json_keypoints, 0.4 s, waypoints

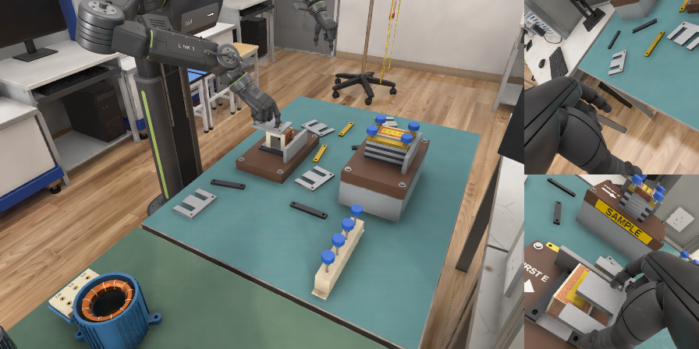R 510 -231 124, 0 16 -99, 100 -2 0, 39, tips 15 3 105, 15 73 105, 5 38 53, -8 36 47, -18 35 43. L 452 290 183, 0 0 -100, -93 37 0, 47, tips 12 2 104, 13 -79 106, 5 -36 62, -8 -33 55, -18 -32 50. Base. Camera 998 -1030 617, -44 69 -58, 86 52 -3
{"right": {"points": [509.2, -250.2, 242.2, 479.8, -229.9, 123.8, 539.3, -231.1, 123.8], "thumb": [15.3, 3.4, 104.8], "index": [14.5, 73.2, 105.5], "middle": [5.1, 37.7, 52.6], "ring": [-8.1, 36.1, 47.1], "little": [-18.4, 34.9, 43.2]}, "left": {"points": [452.5, 290.1, 302.6, 421.2, 302.8, 182.7, 483.2, 277.9, 182.5], "thumb": [12.3, 1.5, 104.4], "index": [12.7, -79.5, 105.6], "middle": [5.1, -36.4, 62.1], "ring": [-8.3, -33.5, 55.3], "little": [-17.8, -32.5, 50.4]}, "base": [0.0, 0.0, 0.000]}

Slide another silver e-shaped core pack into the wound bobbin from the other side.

{"right": {"points": [503.1, -292.3, 217.0, 481.1, -273.1, 98.5, 525.3, -274.0, 98.4], "thumb": [18.0, 42.5, 96.7], "index": [16.6, 36.7, 96.4], "middle": [5.1, 37.8, 52.6], "ring": [-8.2, 36.3, 47.0], "little": [-17.9, 34.2, 43.1]}, "left": {"points": [452.5, 290.3, 302.1, 421.2, 303.0, 182.2, 483.1, 278.1, 181.9], "thumb": [12.2, 1.5, 104.5], "middle": [5.2, -36.5, 61.7], "ring": [-8.3, -33.7, 55.0], "little": [-18.0, -32.9, 49.7]}, "base": [0.0, 0.2, 0.000]}
